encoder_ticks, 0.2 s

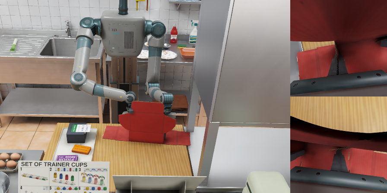R joints 59 7 -97 88 40 -68 98, 575 104 26, 32 17 -93, -9 -97 -21, 0. L joints 11 -4 13 105 0 -98 -20, 570 282 18, 29 -4 -95, -13 -99 0, 3. Torso joints 927. Base. Camera 2089 95 1264, -85 3 -53, 2 100 3
2721,2132,943,3047,2505,1269,3165,0,2170,2002,2190,3238,2043,935,1821,3,927,0,0,2048

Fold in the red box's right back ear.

2724,2121,946,3017,2498,1282,3151,0,2167,2003,2191,3222,2045,948,1819,3,926,0,0,2048
